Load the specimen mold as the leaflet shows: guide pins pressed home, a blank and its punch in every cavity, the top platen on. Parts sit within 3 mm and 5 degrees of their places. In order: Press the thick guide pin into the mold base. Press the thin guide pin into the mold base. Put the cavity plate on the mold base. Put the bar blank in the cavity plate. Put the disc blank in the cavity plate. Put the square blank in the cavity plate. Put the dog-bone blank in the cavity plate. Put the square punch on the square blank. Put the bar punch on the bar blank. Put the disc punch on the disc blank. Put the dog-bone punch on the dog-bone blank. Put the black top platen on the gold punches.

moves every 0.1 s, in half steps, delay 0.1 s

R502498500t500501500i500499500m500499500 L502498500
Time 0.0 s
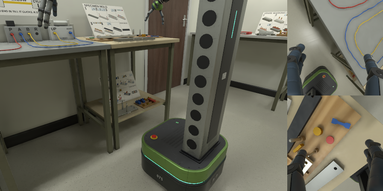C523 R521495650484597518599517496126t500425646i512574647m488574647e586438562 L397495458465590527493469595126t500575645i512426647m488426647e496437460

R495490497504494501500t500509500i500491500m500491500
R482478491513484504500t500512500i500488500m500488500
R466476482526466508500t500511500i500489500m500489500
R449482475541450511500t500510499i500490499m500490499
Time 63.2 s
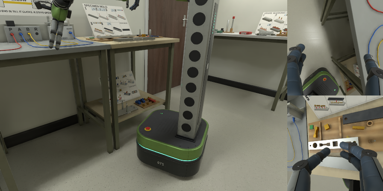C523 R472472615452587513569528566020t500481645i512518647m488518646e584456581 L404515446459590515464469588126t500575645i512426647m488426647e499456480

hold
hold
hold
hold
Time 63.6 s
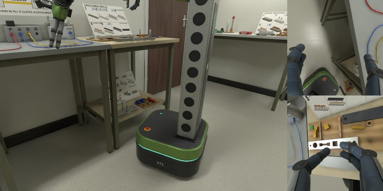C523 R473471616452587513569529566020t500481645i512518647m488518646e583456581 L405514447458590515464469588126t500575645i512426647m488426647e498456479

hold
hold
hold
hold
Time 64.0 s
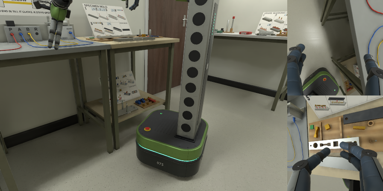C523 R472472615452587513569528566020t500481645i512518647m488518646e583456581 L404514446458590515464469588126t500575645i512426647m488426647e498456479

hold
R502508502e500508500 L502506502e500508500
R502522500e500522500 L500522500e500522500
R502540500e500538500 L500540500e500538500
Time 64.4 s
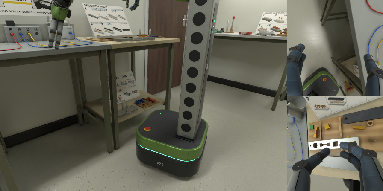C523 R472472616452587513569529566020t500481645i512518647m488518646e583456581 L404515446458590515464469588126t500575645i512426647m488426647e498456479

R502556500e502548500 L502554500e498548498
R502562502e504552499 L502560500e500552498
R502560502e502552500 L502560500e500554498
R504556501e502554500 L502556502e500554500
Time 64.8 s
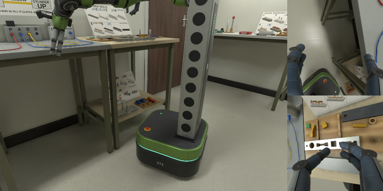C523 R472481615452587513569529566020t500481645i512518647m488518646e584463581 L404524446458590515464469588126t500575645i512426647m488426647e498463479

R504554499e500554500 L502554502e500554500
R502554500e500554500 L502552502e500554500
R502548500e498554500 L502546500e500554502
R502536502e494552503 L502534500e502552502
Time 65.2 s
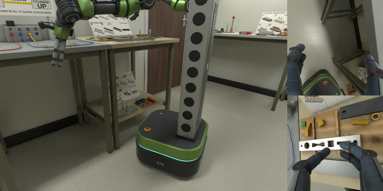C523 R472491615452587513569529566020t500481645i512518647m488518646e584472581 L404533446458590515464469588126t500575645i512426647m488426647e497472479

hold
hold
hold
hold
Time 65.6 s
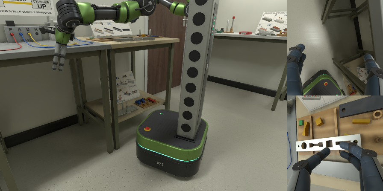C523 R472494616452587513569529566020t500481645i512518647m488518646e583478581 L404536446458590515464469588126t500575645i512426647m488426647e498479479

R509482506497502496500
R518464519494508491500
R537458546486520480500
R556470571477532465500
R571492591473542454500
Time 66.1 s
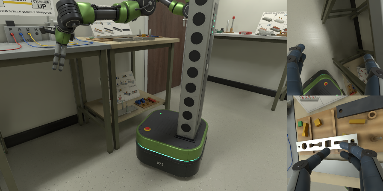C523 R476489620459590511575527561020t500481645i512518647m488518646e577480583 L404537446458590515464469588126t500575645i512426647m488426647e498479479

R577514598474550448500
R571544591478550447500
R558568575483544450500
R540576550490530465500
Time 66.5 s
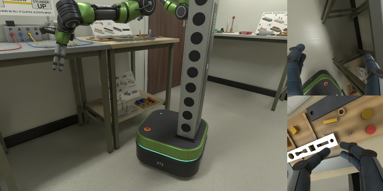C523 R488493635487599505593510535020t500481645i512518647m488518646e567481589 L404537446458590515464469588126t500575645i512426647m488426647e498479479

R525570526494516481500
R512546510
R507524503
hold
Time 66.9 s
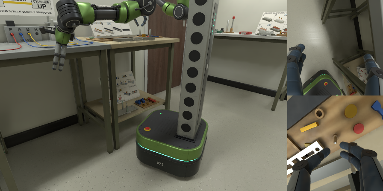C523 R492502639499600502597500526020t500481645i512518647m488518646e567481589 L404537446458590515464469588126t500575645i512426647m488426647e498479479

hold
L502498502
hold
R502508500
R502520500
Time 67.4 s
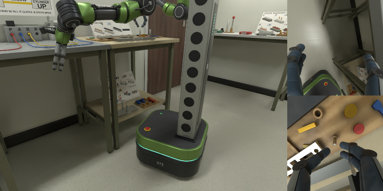C523 R492504639500600502597500526020t500481645i512518647m488518646e567481588 L404537446458590515464469588126t500575645i512426647m488426647e498479479

R502534500500498500500
R502544500
R502546502
R502540502
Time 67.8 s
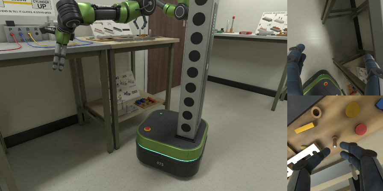C523 R492509639500600502596500527020t500481645i512518647m488518646e569481587 L404537446458590515464469588126t500575645i512426647m488426647e498479479

R502530502
hold
hold
hold
